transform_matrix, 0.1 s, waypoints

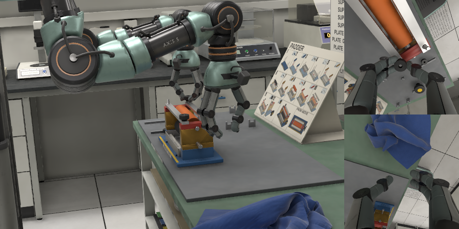R 421 -340 1016, 0 0 -100, -93 -36 0, 36, tips 0 -27 145, 12 26 147, -12 26 147. L 468 229 973, 0 0 -100, -79 62 0, 16, tips 0 16 145, 12 -16 146, -12 -17 146. Base. Camera 84 -1488 1332, 19 96 -23, 98 -20 -5
right matrix: 0.364 -0.931 0.000 0.421 -0.931 -0.364 -0.004 -0.340 0.004 0.002 -1.000 1.016; gripper: 0.036; thumb: 0.000 -0.027 0.145; index: 0.012 0.026 0.147; middle: -0.012 0.026 0.147
left matrix: -0.616 -0.788 0.000 0.468 -0.788 0.616 0.003 0.229 -0.003 0.002 -1.000 0.973; gripper: 0.016; thumb: 0.000 0.016 0.145; index: 0.012 -0.016 0.146; middle: -0.012 -0.017 0.146
base: 0.000 0.000 0.000

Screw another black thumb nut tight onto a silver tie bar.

right matrix: 0.364 -0.931 0.000 0.421 -0.931 -0.364 -0.004 -0.339 0.004 0.002 -1.000 1.016; gripper: 0.037; thumb: 0.000 -0.026 0.145; index: 0.012 0.027 0.146; middle: -0.012 0.027 0.146
left matrix: -0.921 -0.390 0.001 0.470 -0.390 0.921 0.003 0.230 -0.002 0.002 -1.000 0.975; gripper: 0.001; thumb: 0.000 -0.007 0.133; index: 0.012 0.003 0.138; middle: -0.012 0.000 0.139
